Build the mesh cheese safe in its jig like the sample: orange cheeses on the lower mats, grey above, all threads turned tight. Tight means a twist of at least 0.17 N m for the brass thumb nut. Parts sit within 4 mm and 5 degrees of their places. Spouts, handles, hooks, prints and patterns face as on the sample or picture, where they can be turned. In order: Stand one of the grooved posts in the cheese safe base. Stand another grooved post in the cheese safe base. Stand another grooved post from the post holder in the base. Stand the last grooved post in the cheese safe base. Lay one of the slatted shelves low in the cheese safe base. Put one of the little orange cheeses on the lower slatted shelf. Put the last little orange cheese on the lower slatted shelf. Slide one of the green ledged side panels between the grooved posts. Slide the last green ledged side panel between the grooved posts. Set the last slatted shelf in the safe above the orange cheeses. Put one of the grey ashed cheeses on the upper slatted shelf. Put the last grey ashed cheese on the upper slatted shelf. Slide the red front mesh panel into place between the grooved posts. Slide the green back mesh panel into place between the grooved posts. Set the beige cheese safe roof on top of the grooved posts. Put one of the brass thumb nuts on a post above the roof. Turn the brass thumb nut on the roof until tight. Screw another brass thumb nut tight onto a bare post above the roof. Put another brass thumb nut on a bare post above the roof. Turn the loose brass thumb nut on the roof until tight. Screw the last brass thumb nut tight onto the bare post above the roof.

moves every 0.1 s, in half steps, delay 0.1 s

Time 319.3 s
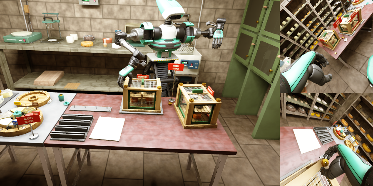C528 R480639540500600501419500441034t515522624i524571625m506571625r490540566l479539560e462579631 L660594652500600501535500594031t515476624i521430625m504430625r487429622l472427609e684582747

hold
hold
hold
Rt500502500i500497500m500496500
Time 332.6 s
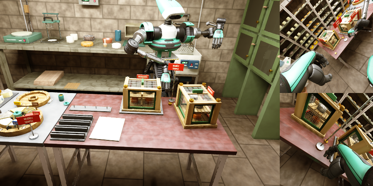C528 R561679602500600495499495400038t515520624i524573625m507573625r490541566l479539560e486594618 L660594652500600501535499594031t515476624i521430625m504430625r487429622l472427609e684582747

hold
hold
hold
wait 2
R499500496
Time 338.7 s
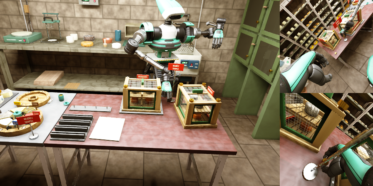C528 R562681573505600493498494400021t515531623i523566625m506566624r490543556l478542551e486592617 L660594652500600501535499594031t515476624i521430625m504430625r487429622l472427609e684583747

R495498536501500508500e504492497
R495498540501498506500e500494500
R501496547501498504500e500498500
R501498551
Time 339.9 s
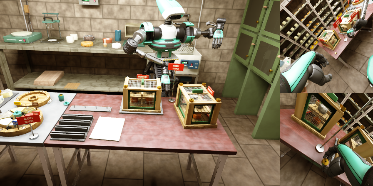C528 R561675600502600497503497400021t515531623i523566625m506566624r490543556l478542551e482589619 L660594652500600501535499594031t515476624i521430625m504430625r487429622l472427609e684583747

R488402525518478497500e440444528
R476394513520478498500e428438538
R464396501518478499500e422446551
R449400489518482499500
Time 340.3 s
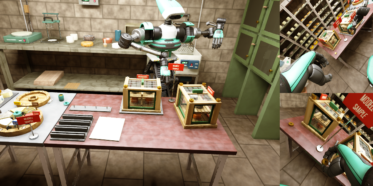C528 R558656605503599510518509402020t515531623i523566625m506566624r490543556l478542551e468578626 L660594652500600501535499594031t515476624i521430625m504430625r487429622l472427609e684583747

R435402482516488499500
R426410475514490499500
R421414472512492500500
R419420469510492500500
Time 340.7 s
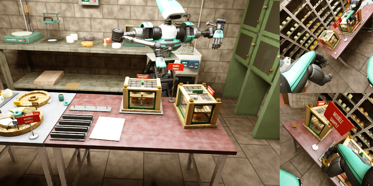C528 R545637602502598520527518405020t515531623i523566625m506566624r490543556l478542551e454574641 L660594652500600501535499594031t515476624i521430625m504430625r487429622l472427609e684582747

R415426469508490500500
R411438468504486499500
R405454469500480498500
R401474470495474495500
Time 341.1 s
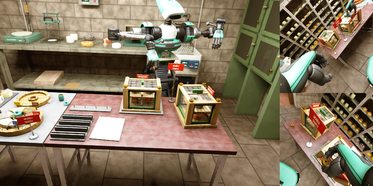C528 R525622595501597524536522409020t515531623i523566625m506566624r490543556l478542551e445577654 L660594652500600501535499594031t515476624i521430625m504430625r487429622l472427609e684582747

R397494473491470494500
R396508475486468492500e480534575
R396516475486466488500e482532568
R398520475485466487500e490528555
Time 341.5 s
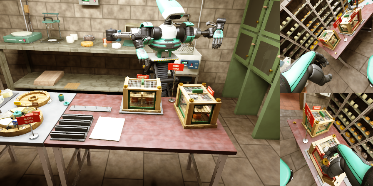C528 R505622589504599516556512418020t515531623i523566625m506566624r490543556l478542551e440583668 L660594652500600501535499594031t515476624i521430625m504430625r487429622l472427609e684583747

R400526476485468487500e494522544
R406530479486472488500e497518529
R419532481488478488500
R438528485490484492500
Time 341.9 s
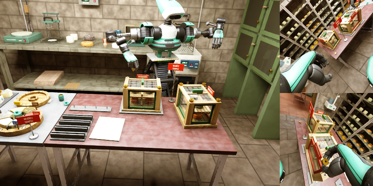C528 R488627585510599509570500429020t515531623i523566625m506566624r490543556l478542551e439586675 L660594652500600501535499594031t515476624i521430625m504430625r487429622l472427609e684582747

R460520491493490495500
R479512496495496497500
hold
R500500500500500500500
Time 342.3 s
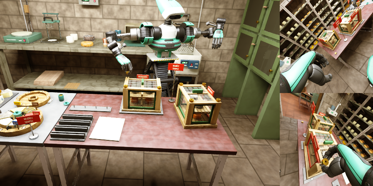C528 R480631583514599506574493433020t515531623i523566625m506566624r490543556l478542551e439587676 L660594652500600501535499594031t515476624i521430625m504430625r487429622l472427609e684582747

hold
hold
R500508502
R499518504
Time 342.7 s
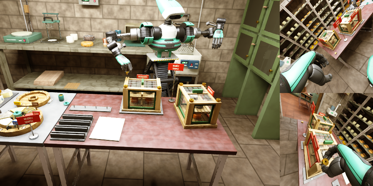C528 R481632583513599506574494433020t515531623i523566625m506566624r490543556l478542551e439587676 L660594652500600501535499594031t515476624i521430625m504430625r487429622l472427609e684582747

R499520504
R500516502
R500512500
R500512500t502511497m499494498
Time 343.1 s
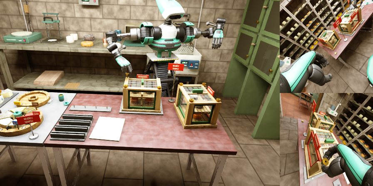C528 R480635583513599506574494433020t515531623i523566625m506566624r490543556l478542551e439587676 L660594652500600501535499594031t515476624i521430625m504430625r487429622l472427609e684582747

R500512500
R500512502
R500512500
hold
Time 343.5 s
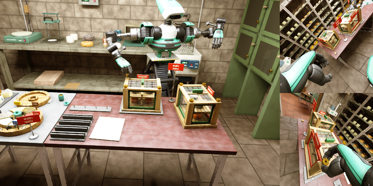C528 R481636583514599505574493433020t516531623i523566624m505565624r490543556l478542551e439587676 L660594653500600500535500594031t515476624i521430625m504430625r487429622l472427609e684582747

hold
hold
R500506500
R500500500
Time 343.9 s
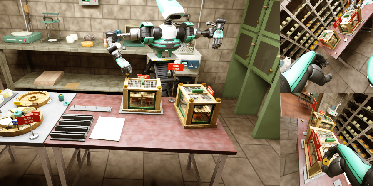C528 R481637583514599505574493433020t516531623i523565624m505565624r490543556l478542551e439587676 L660594653500600501535500594031t515476624i521430625m504430625r487429622l472427609e684582747

R500494500
R500488500
R500484500
R500484502t500511497
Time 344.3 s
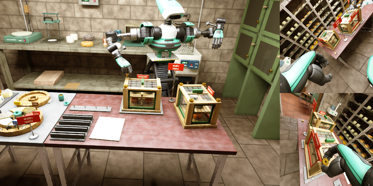C528 R480635583513599506574494433020t516531624i523566624m505566624r490543556l478542551e439587676 L660594652500600501535499594031t515476624i521430625m504430625r487429622l472427609e684582747

hold
R500496500
hold
hold
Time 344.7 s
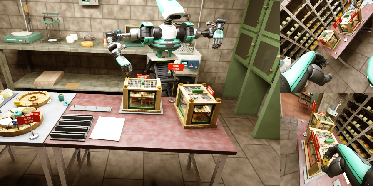C528 R480634583513599506574494433020t515531623i523566624m505566624r490543556l478542551e439587676 L660594652500600501535499594031t515476624i521430625m504430625r487429622l472427609e684582747

R500498500
hold
hold
R500498500
R500498500
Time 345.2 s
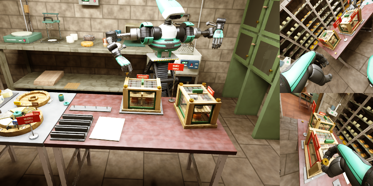C528 R480633583513599506574494433020t515531623i523566624m505566624r490543556l478542551e439587676 L660594652500600501535499594031t515476624i521430625m504430625r487429622l472427609e684582747

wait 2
R502506502
R502514502
R500516502
R500512500
